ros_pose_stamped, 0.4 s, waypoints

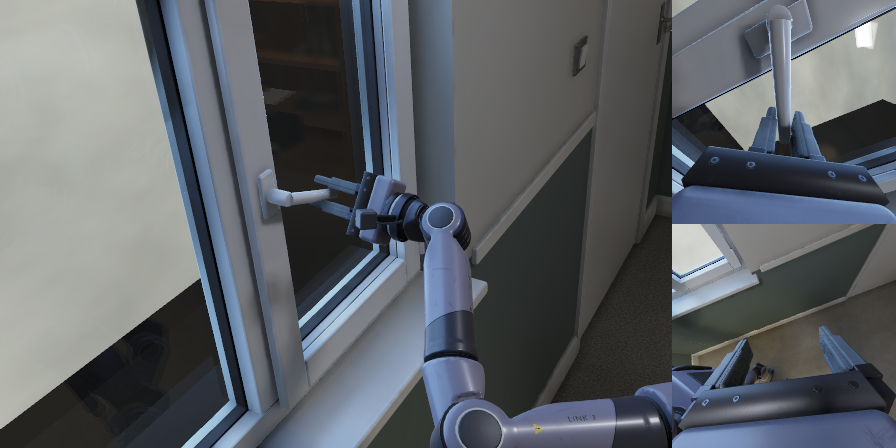R 351 -190 1372, 53 43 -73, 57 -82 -6, 94. L 471 632 1331, 72 69 5, 37 -44 82, 23. Camera -493 746 1843, 85 -11 -51, -19 -98 -10
right_pose: {position: {x: 0.3513, y: -0.1902, z: 1.3715}, orientation: {x: -0.890, y: -0.269, z: -0.341, w: 0.137}}
right_gripper: {position: 0.0940}
left_pose: {position: {x: 0.4714, y: 0.6322, z: 1.3308}, orientation: {x: 0.447, y: 0.523, z: 0.723, w: 0.068}}
left_gripper: {position: 0.0233}

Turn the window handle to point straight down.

right_pose: {position: {x: 0.3486, y: -0.1843, z: 1.3738}, orientation: {x: -0.890, y: -0.270, z: -0.341, w: 0.134}}
left_pose: {position: {x: 0.4637, y: 0.6419, z: 1.3268}, orientation: {x: 0.480, y: 0.486, z: 0.730, w: 0.021}}
left_gripper: {position: 0.0000}
